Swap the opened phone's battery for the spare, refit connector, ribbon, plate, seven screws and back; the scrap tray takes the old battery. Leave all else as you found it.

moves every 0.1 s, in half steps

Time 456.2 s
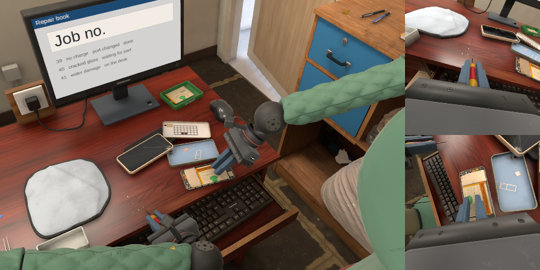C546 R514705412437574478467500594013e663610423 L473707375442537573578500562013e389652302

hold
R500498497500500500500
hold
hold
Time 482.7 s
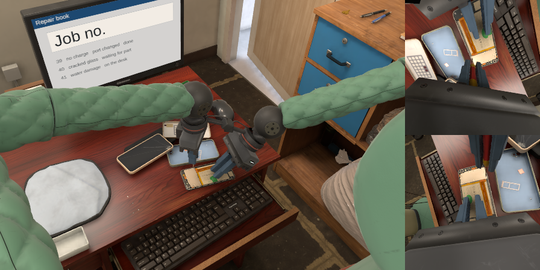C546 R514708412436574478467500594013e662612423 L499700417501600500475500403013e405604342

L500500497
L500500497502500501500
hold
hold
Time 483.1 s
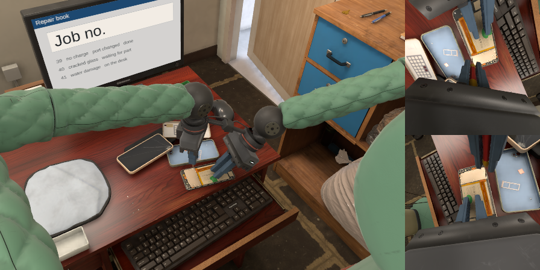C546 R514708412436574478467500594013e662612423 L499700417500600500475500403013e405604342

hold
L498502499500546500500
L498504499500590500500e509502508
L498504499500610500500
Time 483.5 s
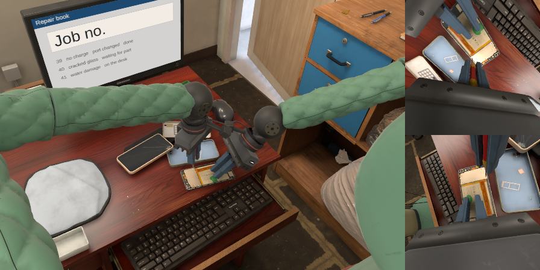C546 R514708412436574478467500594013e662612423 L499700417501600500447500415013e405603342

L500504497500614500500e511500509
L500504497500614500500
L500504497502614501500e512500510
L500504497500614500500e511498509
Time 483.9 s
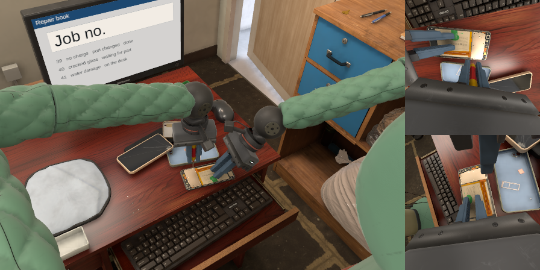C546 R514708412436574478467500594013e662612423 L499700417500600500400500492013e406601343

L498504499500614500500
L498504499500614500500e509500508
L497504497500616500500
L500504497502614501500e509500508
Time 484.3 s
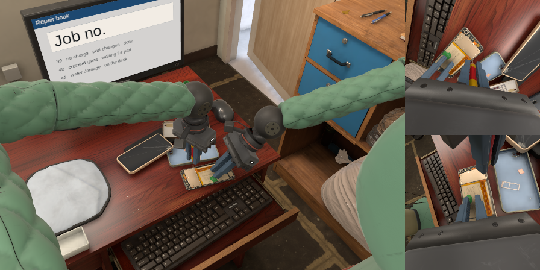C546 R514708412436574478467500594013e662612423 L499700417500600499426500567013e407599343

L500504497502614501500e508498507
L498504499500616500500
L498504499500614500500e505502504
L497504497501614498500
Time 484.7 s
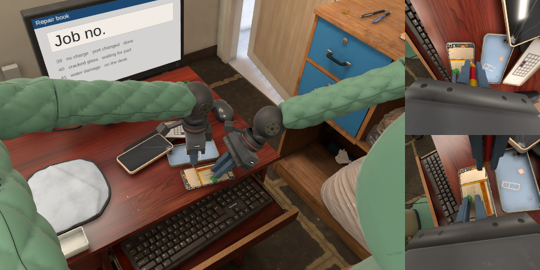C546 R514708412436574478467500594013e662612423 L499700417500600500500500600013e407598344

L498504499501614498500e508500507
L498504499500614500500
L500504497502616501500e509502508
L500504497502614501500
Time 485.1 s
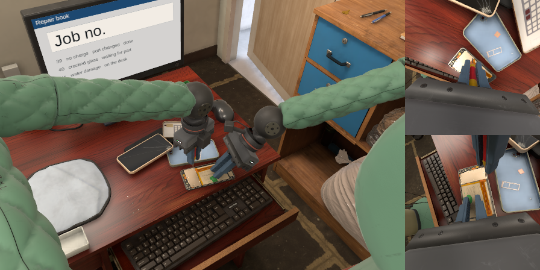C546 R514708412436574478467500594013e662612423 L499700417500600500566500575013e408596344

L500504497502614501500e506504505
L498504499500614500500
L498504499500614500500e506508505
L498504499501608498500e505506504
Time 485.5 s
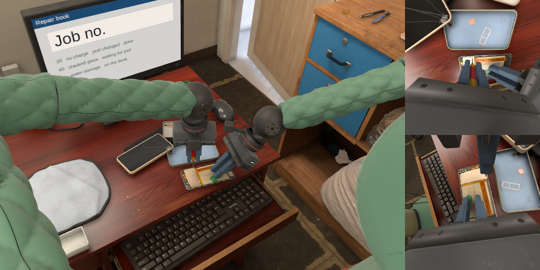C546 R514708412436574478467500594013e662612423 L499700417500600500600500504013e408595344

L500504497501574498500
L500504497502530501500
hold
L498504499500502500500
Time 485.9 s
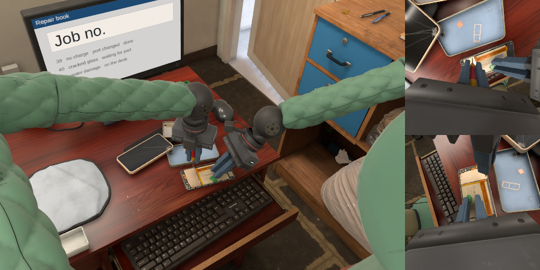C546 R514708412436574478467500594013e662612423 L499700417500600500596500472013e408594344

hold
hold
L500498497
L500494497502492501500
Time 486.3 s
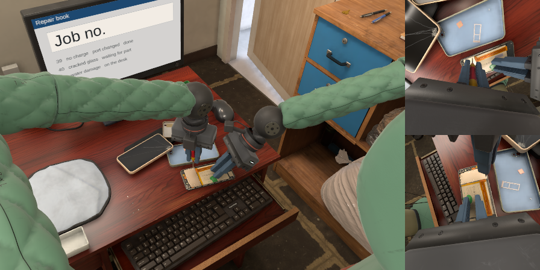C546 R514708412436574478467500594013e662612423 L499700417500600500596500472013e408594344

L498494499500454500500e503506503
L498494499501414498500
L500496497500394500500e502512504
L498498496500388500500e506510502
